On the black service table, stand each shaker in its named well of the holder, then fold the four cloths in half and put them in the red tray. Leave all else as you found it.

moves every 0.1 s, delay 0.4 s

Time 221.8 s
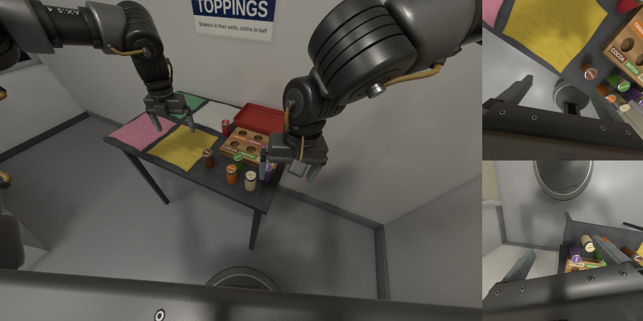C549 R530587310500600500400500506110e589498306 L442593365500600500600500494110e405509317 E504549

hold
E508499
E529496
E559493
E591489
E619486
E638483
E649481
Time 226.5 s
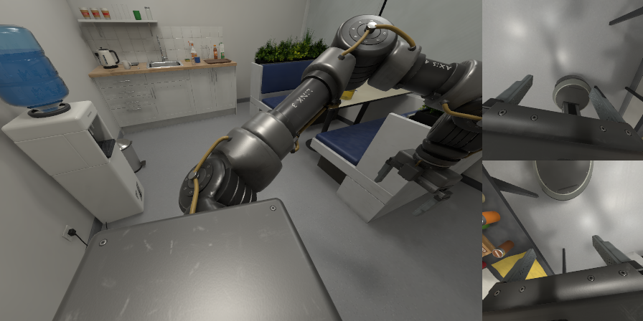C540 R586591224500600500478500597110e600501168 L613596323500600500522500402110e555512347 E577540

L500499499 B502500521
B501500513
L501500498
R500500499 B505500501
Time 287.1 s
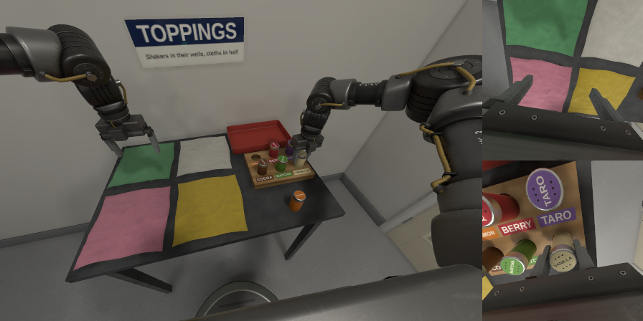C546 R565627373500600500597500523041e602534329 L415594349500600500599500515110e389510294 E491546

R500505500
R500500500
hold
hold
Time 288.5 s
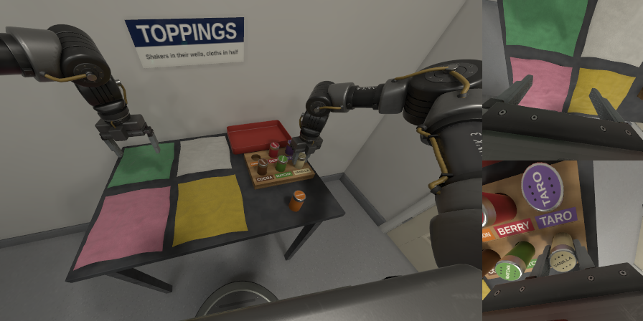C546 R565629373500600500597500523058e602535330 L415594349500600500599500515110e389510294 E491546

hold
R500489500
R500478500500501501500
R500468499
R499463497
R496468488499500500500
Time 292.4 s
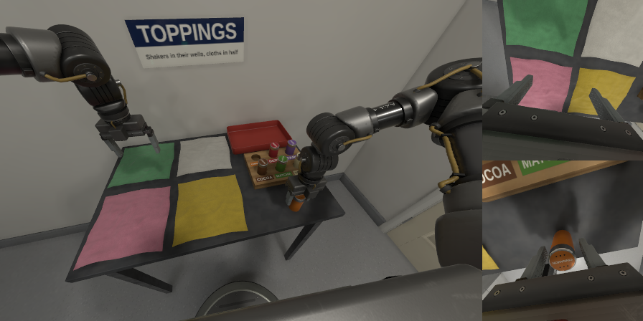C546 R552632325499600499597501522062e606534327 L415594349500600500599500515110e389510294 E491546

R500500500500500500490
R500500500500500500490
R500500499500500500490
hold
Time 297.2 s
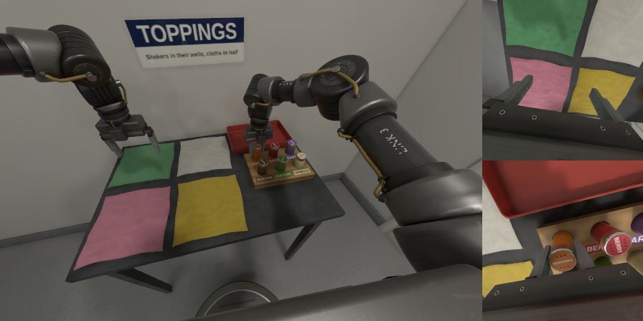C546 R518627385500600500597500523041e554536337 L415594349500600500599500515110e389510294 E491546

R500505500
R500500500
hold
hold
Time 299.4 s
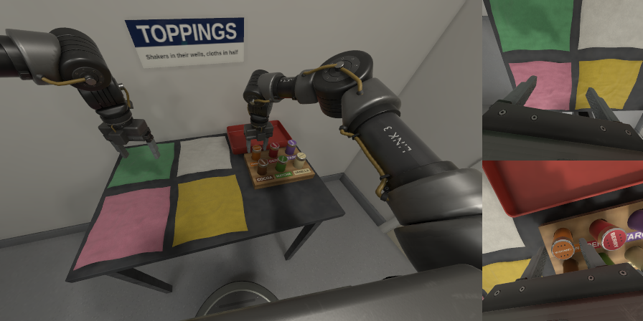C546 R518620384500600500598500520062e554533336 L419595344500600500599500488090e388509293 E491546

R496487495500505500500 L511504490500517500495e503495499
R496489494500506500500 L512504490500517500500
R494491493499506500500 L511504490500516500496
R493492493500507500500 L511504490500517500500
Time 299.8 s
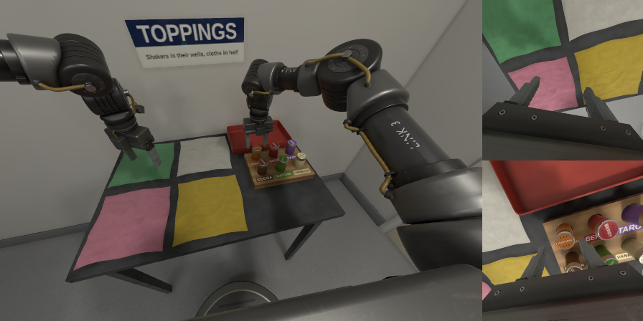C546 R517614383500600500599500517062e555528335 L423597340500600500594500466085e388508293 E491546

R492493492500508500497 L512505490500517500495
R493494489500511500500 L512505489499516500500
R492495486500513500500e503494498 L512506489499516500496
R492496484500514500500e503491497 L512506490500516500500
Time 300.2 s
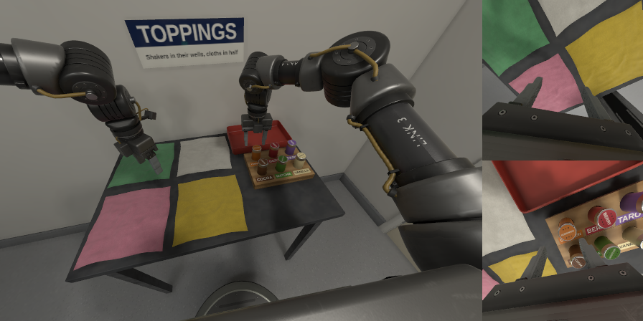C546 R514609380500600500600500505062e554526335 L429599335500600500580500440071e389508293 E491546

R491497482500516500500e503490497 L511506490500515500497
R491498480500517500500e505493498 L509506491500513499500
R492499480499517500500e506495498 L508506492500511499497
R493500480499517500497e504497499 L507506494500509500500
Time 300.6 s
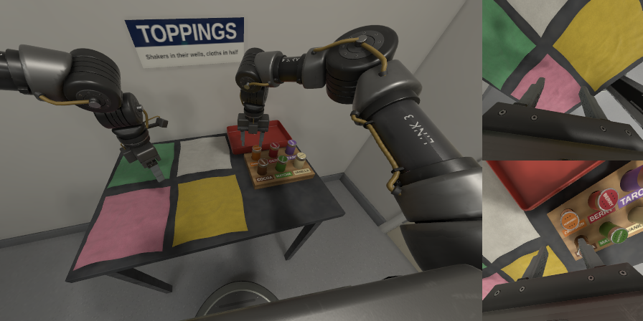C546 R510607373500600500599500485059e555523334 L434602331500600500564500423064e390508294 E491546

R494501481500517500500e504497499 L507506494500508500500
R494501480500517500500e504497499 L506505494500508500500
R494501479499517500500e503497499 L505505494500507500497
R494500480500517500500e503499500 L504505495500506500500
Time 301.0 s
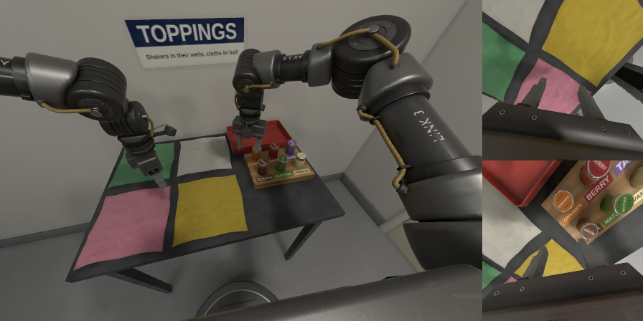C546 R507607365500600500592500461059e557521333 L437604328500600500550500414061e392508295 E491546

R494501480500517500500e503500500 L504505496500505500500
R494502480499517500500e501498499 L504505496500505500500
R494503480499516500497e499495498 L505505496500505500496
R494505479500517500500e499498499 L504507495500505500500
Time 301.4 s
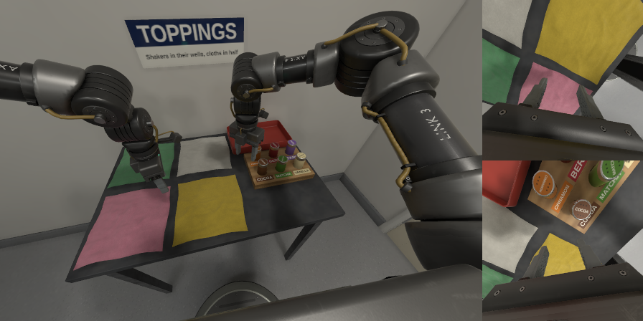C546 R505607357500600500581500441056e558520333 L439606326500600500542500409058e392509296 E491546

R495507479500517500496e500503501 L504509495500505500500
R495509480500517500500 L504512496500505500500
R495512480500517500500 L504515496500505500497
R494519480499517500500 L503520496500505500500
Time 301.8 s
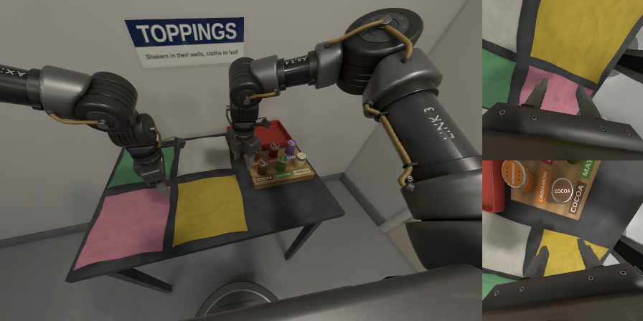C546 R502609349500600500563500423056e558519333 L441609324500600500535500406054e393510297 E491546

R495525480499517500500 L503525496500504500500e505514510
R495532482500515500500 L503532497500504500500e506519512
R496537485500512500497 L503536497500504500500e506526514
R498538490500508500497 L502536498e505528513
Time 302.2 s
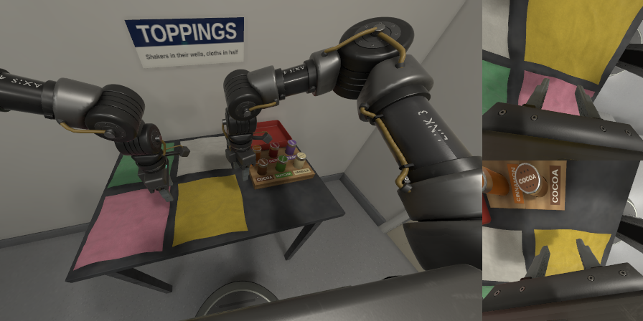C546 R499616339500600500539500408052e557523334 L443617322500600500527500404051e394515300 E491546

R498534495500504501497 L501532499500501500500e503524510
R499526498500502501500 L500524499e502519507
R500517499 L500516499e500512504
R501508499 L501508499
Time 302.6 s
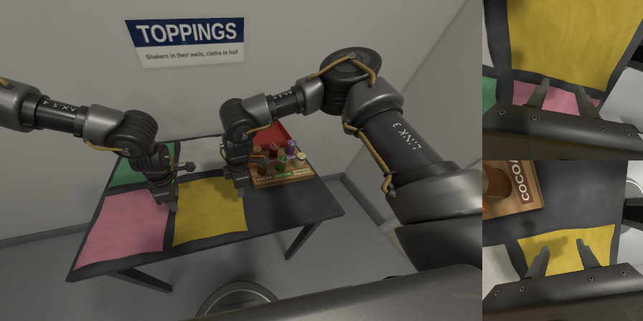C546 R498630333500600500524500403049e553535337 L444631321500600500523500403051e397525306 E491546

R500503499
hold
hold
hold
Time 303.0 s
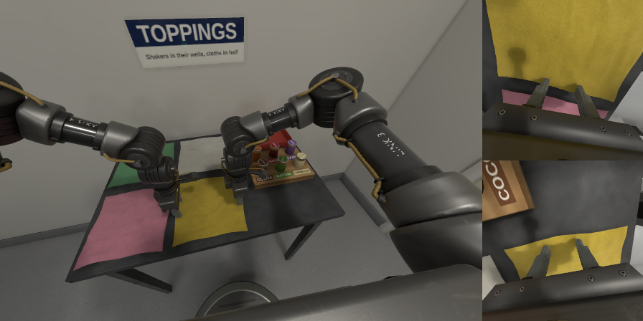C546 R498638333500600500522500403049e552541338 L444638321500600500523500403051e398531308 E491546

R500500500 L500501500
R500502500 L500502500
R500503500 L500502500
R500503500 L500502500
R500502500 L500502500
R500502500 L500503500
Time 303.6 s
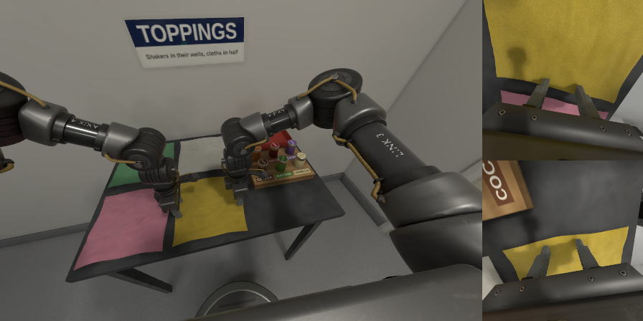C546 R498639333499600500523500403049e552542338 L444639321500600500523500403051e398531308 E491546

R500502500 L500503499
R500503500 L500503499
R500503500 L500502500
R500502500 L500502500
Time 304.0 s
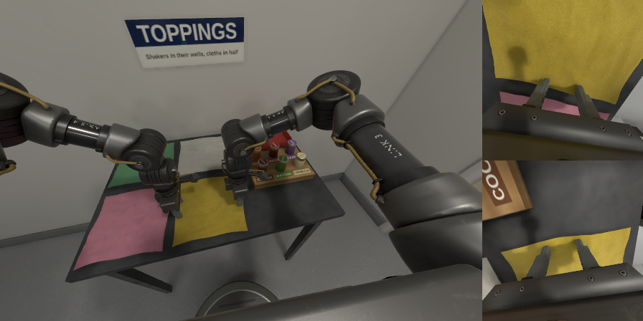C546 R498640333499600500522500403049e552543338 L444640321500600500523500403051e398532309 E491546

hold
hold
hold
R500501499 L500500500
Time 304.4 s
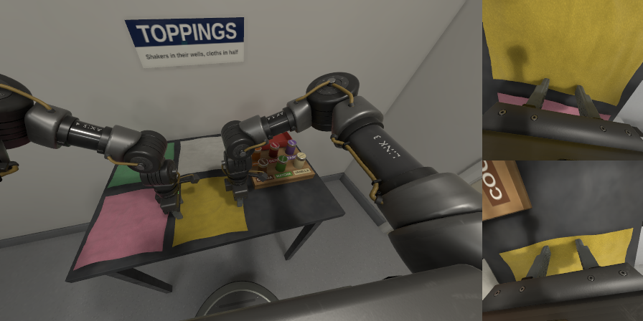C546 R498641333499600500522500403049e552544338 L444641321500600500523500403051e398533309 E491546

R500502499 L500501500
R501503500 L500502500
R501503500 L500503500
R500502500 L500503500
R500503500 L500503500500500500497
L500503500500500500496
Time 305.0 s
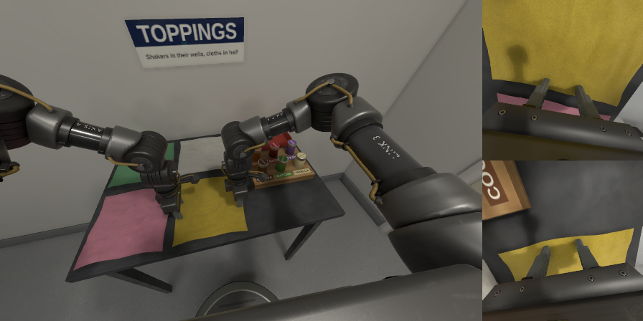C546 R498641333499600500523500403049e552544338 L444641321500600500523500403051e398533309 E491546

L500503500500500500509
hold
hold
hold
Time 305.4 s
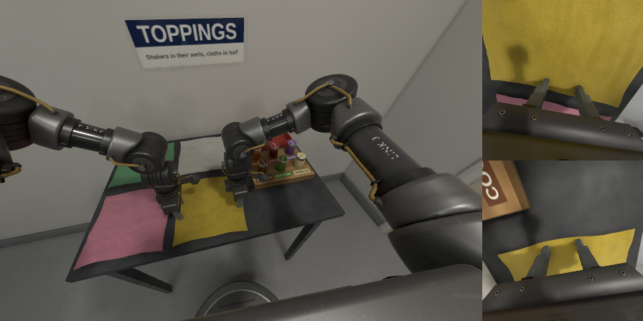C546 R498642333499600500522500403049e552545338 L444642321500600500523500403049e398534309 E491546

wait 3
R500503500500500500493 L500503500500500500494
hold
hold
R500502501
R500502501500500500492 L500502501500500500491
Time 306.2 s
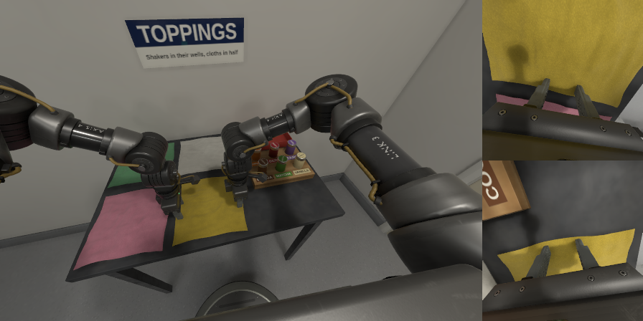C546 R498642333500600500522500403044e552544338 L444642321500600500523500403044e398534309 E491546

R500503501
L499503501
hold
R500503501500500500492 L499503501500500500493
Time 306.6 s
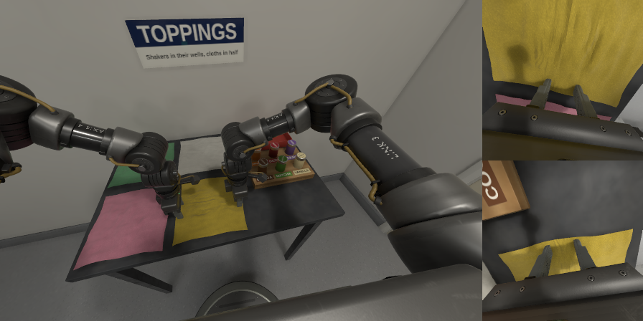C546 R498642333500600500522500403036e552544338 L444642321500600500523500403036e398534309 E491546

hold
hold
hold
R500502500500500500492 L500503500500500500492
hold
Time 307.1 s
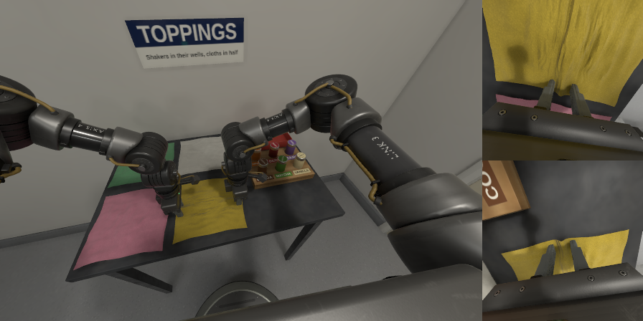C546 R498642333499600500522500403029e552545338 L444642321500600500522500403030e398534309 E491546

R501503501
hold
R500503501500500500492 L499503501500500500492
hold
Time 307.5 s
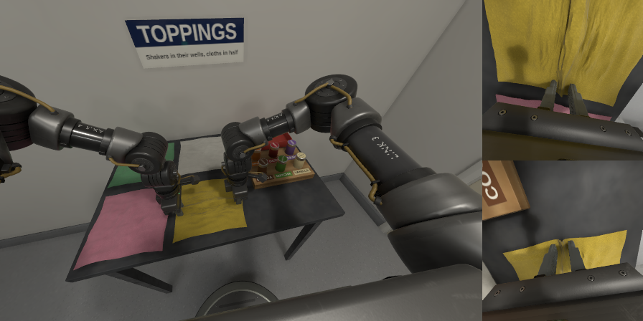C546 R498642333499600500522500403022e552545338 L444642321500600500522500403023e398534309 E491546

hold
hold
R500503501500500499494 L499503501500499500493
hold
R501503500500500500500 L500503500500500500500
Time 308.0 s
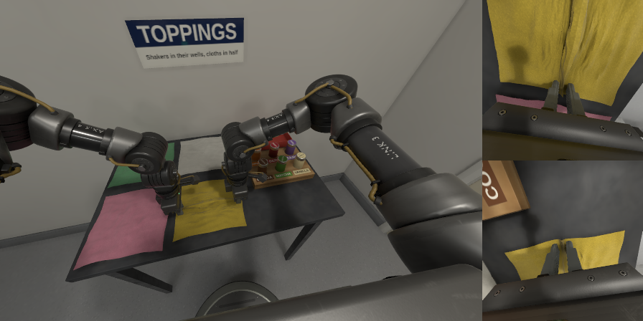C546 R498642333499600500522500403015e552545338 L444642321500600500522500402016e398534309 E491546

hold
R500503501500500500495
R500503501500500500495
hold
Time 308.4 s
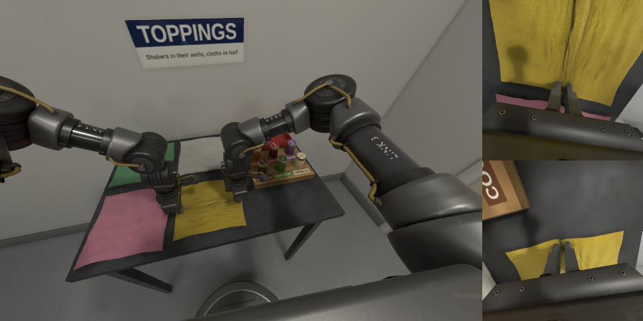C546 R498642333500600500522500403010e552545338 L444642321500600500523500403009e398534309 E491546

hold
hold
R500502501
hold
R500503501
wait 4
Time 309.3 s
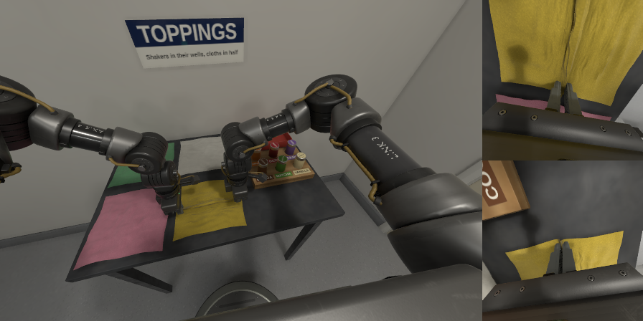C546 R498642333500600500522500403003e552545338 L444642321500600500523500403009e398534309 E491546

hold
hold
hold
hold
hold
hold
hold
R500502501
hold
R500503501
hold
hold
hold
hold
hold
hold
hold
hold
hold
hold
hold
hold
R500502501
hold
R500503501
hold
hold
hold
hold
hold
hold
hold
hold
hold
hold
hold
hold
R500502501
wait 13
R500501501 L500502501
R500499501 L500501501e494505499
R500498501 L500499500500500500495e494507499
R500496500 L500497500e495505499
R500494500 L500495500
R500493500 L500493500
R500492500 L500492500
R500493500 L500492500
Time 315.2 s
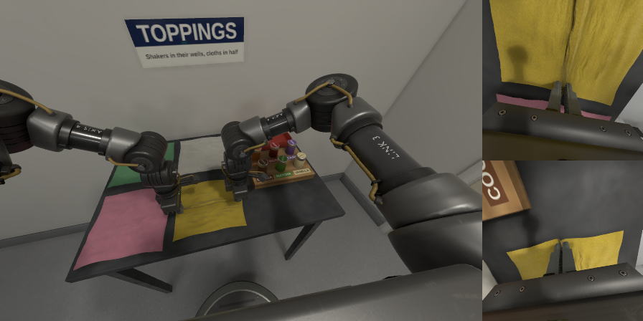C546 R498641333500600500522500403003e552544338 L444641321500600500523500403002e396536309 E491546

R501496500 L500495499500500500490
hold
hold
R500500500
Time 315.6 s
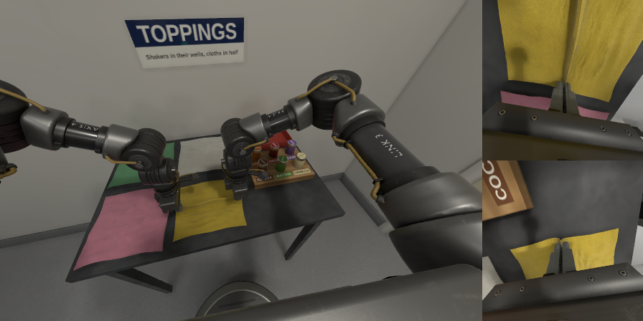C546 R498638333500600500522500403003e552542338 L444638321500600500523500403002e396534308 E491546

R500499500 L500499500
R500494500 L500494500
R500488500 L500488500
R500482499 L500483500
R500478499 L500479500
R500477500 L500477500
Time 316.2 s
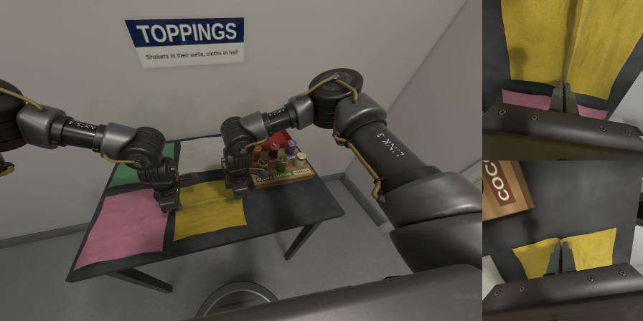C546 R498637333500600500522500403003e553541338 L444637321500600500523500403002e396533308 E491546

R501477501 L500476500
R500477500 L500477500
R500477500e501480495 L500477500
R500477500e500475493 L499477500
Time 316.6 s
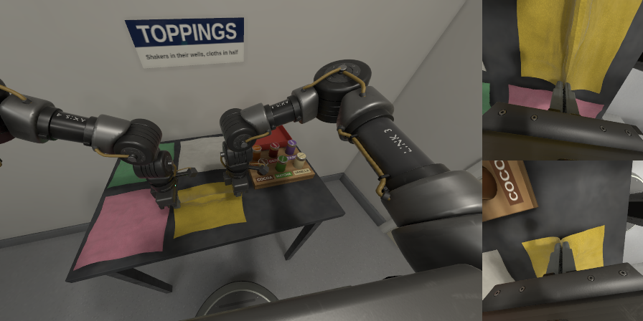C546 R498628333500600500522500403003e554535337 L444628321500600500523500403002e395526305 E491546

R500477500e500474492 L499477499
R500477499e500476492 L500477499
R501477500 L500477500
R501477500 L500477500e499482490
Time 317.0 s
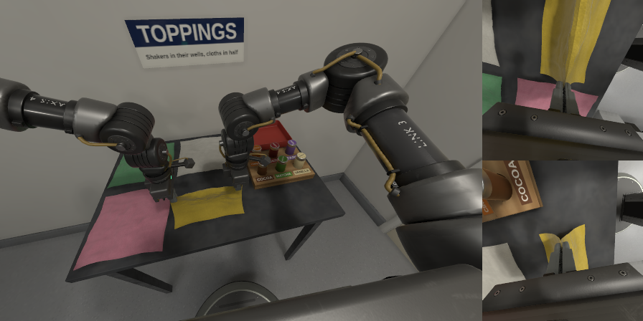C546 R498618333500600500522500403003e555526335 L444618321500600500523500403002e394519302 E491546

R500477501499500499500 L500478501e500483490
R499479505 L499479505e500486492
R497482511 L497482510e500490494
R496487516 L496487516e502493497
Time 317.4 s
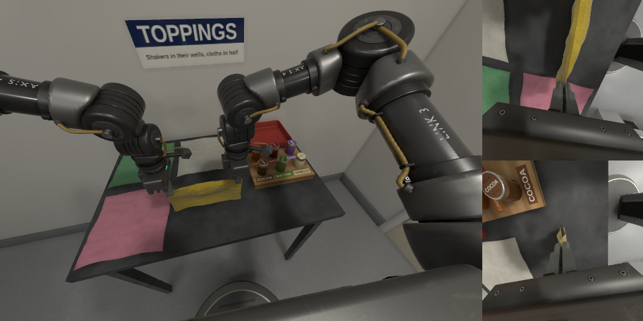C546 R498608333499600500522500403003e556517332 L444608321500600500523500403002e393512298 E491546

R496492520 L495492520e505497501
R496495522 L495494522e504499502
R496496522 L495496522500500500500e505500503
R495497522 L495498522
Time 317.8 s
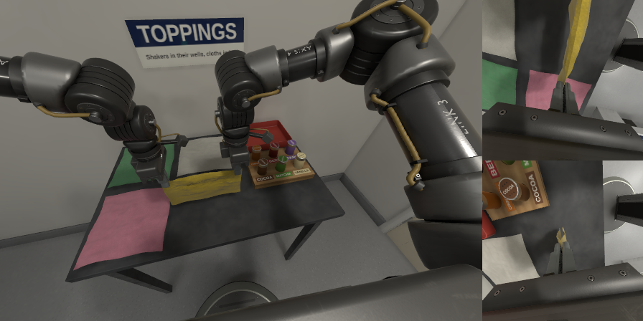C546 R497600337500600499522499403003e555512330 L443600325500600500522500403002e394507296 E491546

R495498522 L495499522
R496500521 L495499520
R496500519 L495499518
R497500513 L497500513
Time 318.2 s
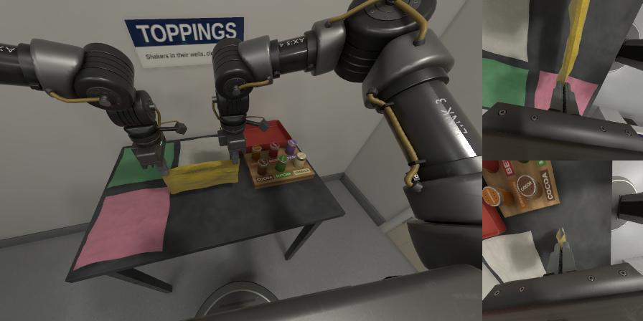C546 R495598347500600499523499403003e552512329 L441598334500600500523500403002e396507297 E491546

R498499509 L498500509
hold
hold
L500500500
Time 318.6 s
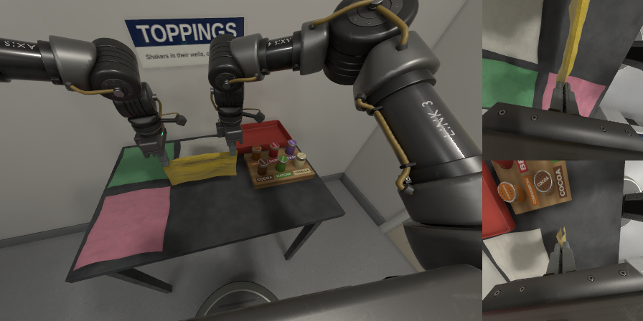C546 R493598354500600499523499403003e547513328 L439598341500600500522500403002e398508299 E491546

hold
hold
hold
hold
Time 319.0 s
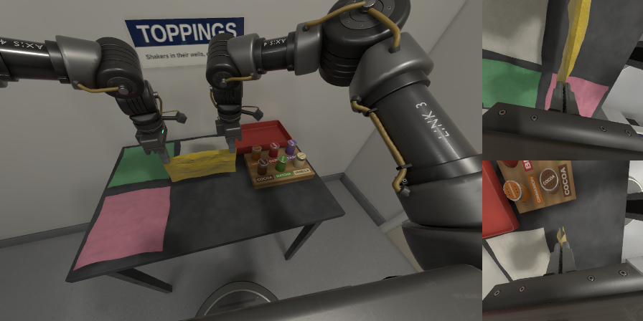C546 R493598356500600499523499403003e547513329 L439598343500600500522500403002e399509299 E491546

hold
hold
hold
hold
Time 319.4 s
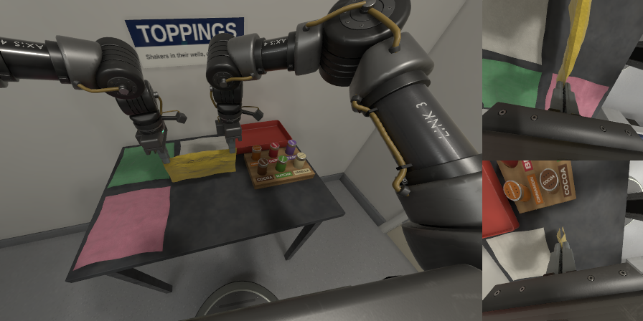C546 R493598355500600499522499403003e547513328 L439598343500600500522500403002e399509299 E491546

hold
hold
hold
hold
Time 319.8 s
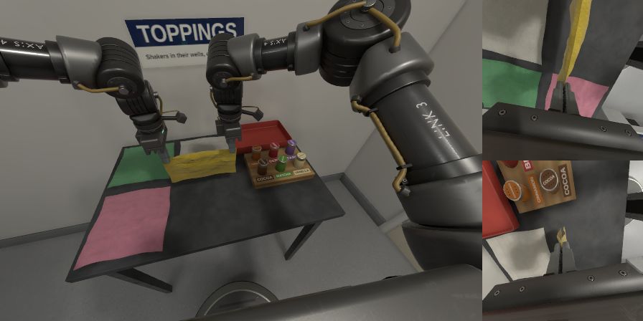C546 R493598355500600500522499403003e547513329 L439598343500600500522500403002e399509299 E491546

hold
hold
hold
B504500499
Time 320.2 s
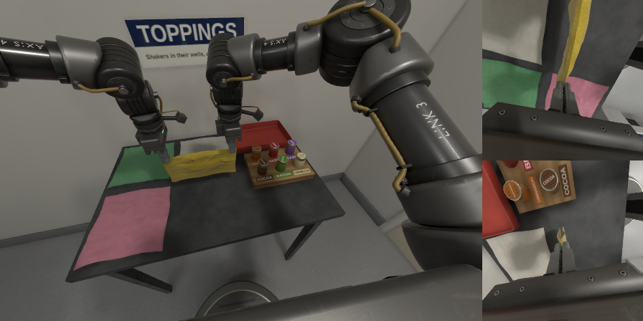C546 R493598356500600500522499403003e547513329 L439598343500600500522500403002e399509299 E491546

B514500496
B528500492
B541500489
B551499486
B557499484
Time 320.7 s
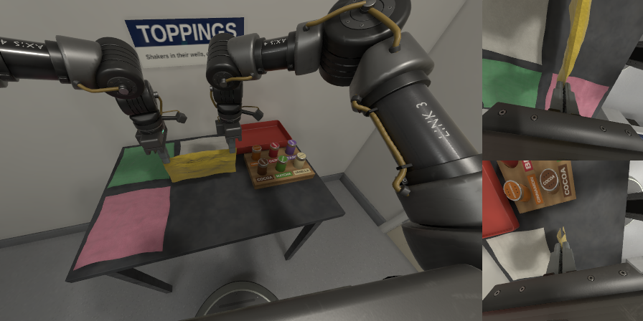C546 R493597356500600500522500403003e547513331 L439598344500600500522500403002e399509302 E491546

B559499485
B558499485
B552499486
B543499489
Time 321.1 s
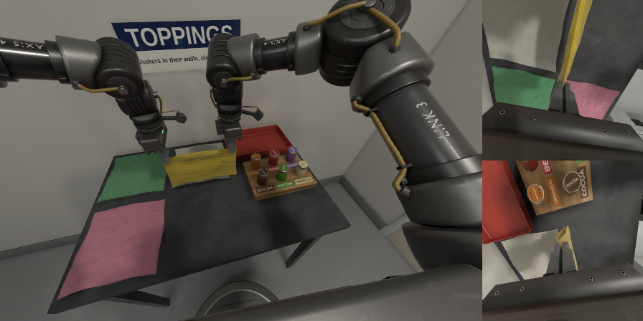C546 R493598355501600500522499403003e547513331 L439598343500600500523500403002e399509303 E491546

B532500492
B519500496
hold
hold
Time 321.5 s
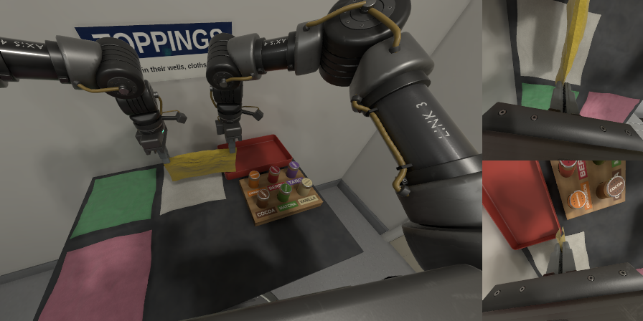C546 R493598355500600499522499403003e547513327 L439598343500600500523500403002e399508298 E491546

hold
hold
hold
hold
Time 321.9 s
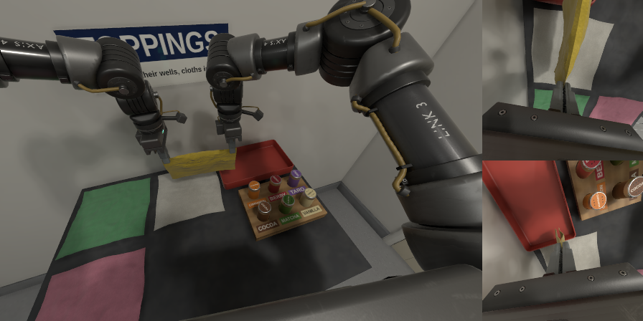C546 R493598355500600499522499403003e547513328 L439598343500600500523500403002e399509299 E491546

hold
hold
hold
hold
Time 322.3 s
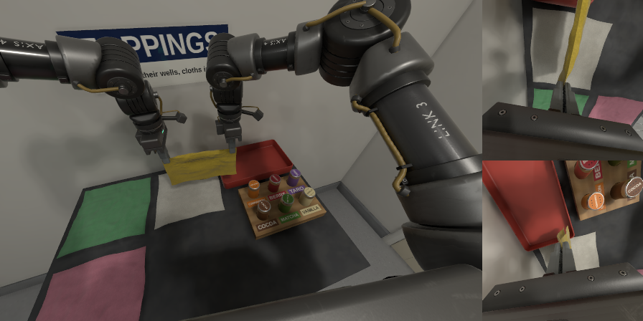C546 R493598355500600499523499403003e547513328 L439598343500600500523500403002e399509299 E491546

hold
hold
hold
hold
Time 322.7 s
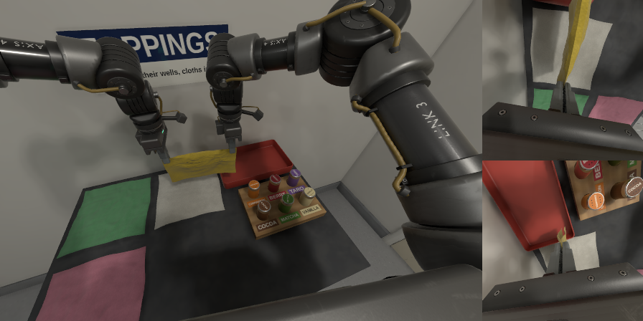C546 R493597356500600500522499403003e547513329 L439598343500600500523500403002e399509300 E491546

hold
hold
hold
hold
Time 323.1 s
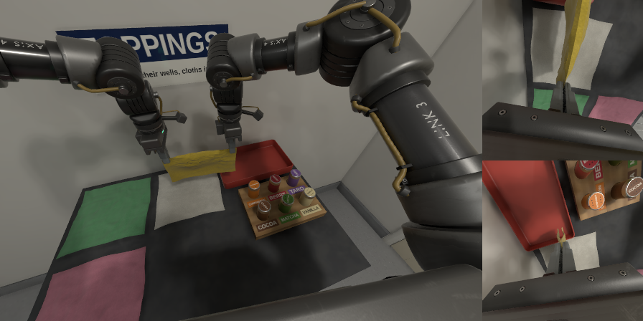C546 R493598356500600500522499403003e547513329 L439598343500600500523500403002e399509299 E491546

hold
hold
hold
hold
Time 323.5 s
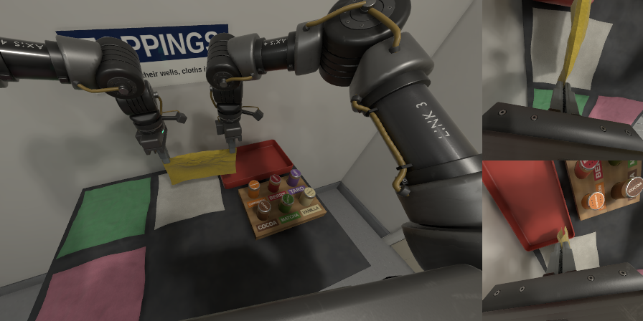C546 R493598355500600499522499403003e547513328 L439598343500600500523500403002e399509299 E491546

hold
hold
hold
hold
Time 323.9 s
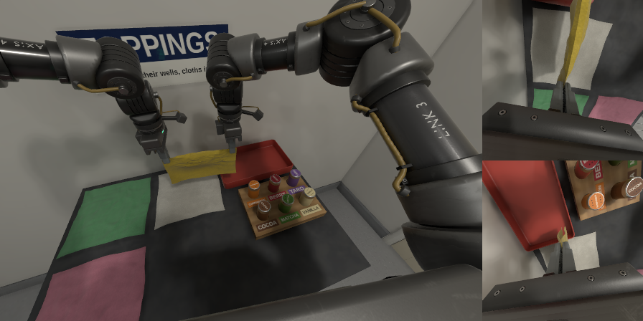C546 R493598355500600499522499403003e547513328 L439598343500600500523500403002e399509299 E491546

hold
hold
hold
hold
